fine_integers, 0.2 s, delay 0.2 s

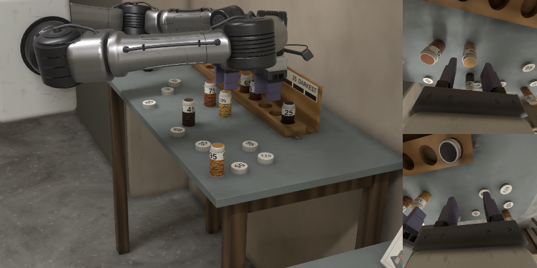R 573 -187 949, 0 0 -100, -8 -100 0, 51. L 555 -9 924, 0 0 -100, -9 -100 0, 51. Base. Camera -304 -1460 1518, 43 80 -41, 88 -47 1
57300,-18748,94944,31349,-1322,-58,5094,55550,-934,92357,31382,-1349,20,5103,0,0,0

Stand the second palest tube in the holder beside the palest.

57304,-18742,94939,31350,-1322,-61,5094,55469,-989,89271,31379,-1351,13,5103,1,-15,0
